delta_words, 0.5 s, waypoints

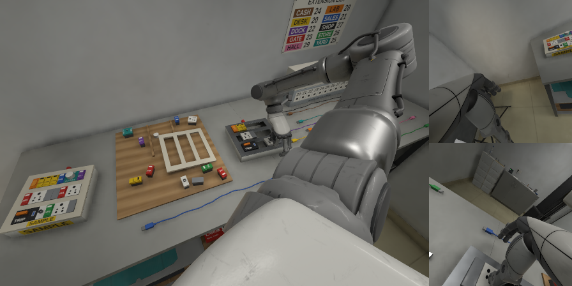R 273 573 543, 1 100 -2, 27 -2 -96, 76, tips 11 5 134, 26 97 135, 7 97 135, -11 43 71. L -623 335 -309, 0 100 0, 79 0 -61, 104, tips 9 10 133, 25 -112 135, 6 -113 135, -11 -113 131. Base. Head -52 46. Camera 644, 0 72 70, 100 0 0

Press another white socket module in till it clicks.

R right 1 down 11 near 2 tipnear 2 open 1t500500500i500500500m500500500r500500500 L right 1 up 1 away 2 tipaway 0 B500500500 E501500
